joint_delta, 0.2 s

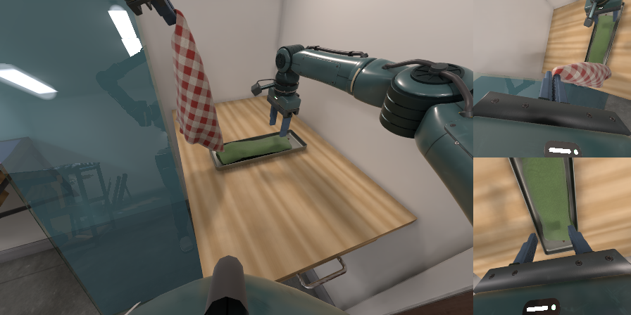R joints 99 13 -107 41 107 -85 -81, 635 -160 913, 2 1 -100, 95 30 2, 61. L joints 121 34 -79 96 81 -84 -18, 536 102 1222, 73 -17 -66, -68 -21 -70, 4. Torso joints 316. Base. Head -2 42. Camera 113 -3 1250, 74 -3 -67, -4 -100 0

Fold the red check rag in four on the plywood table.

L528514501559525480547502 B500500500
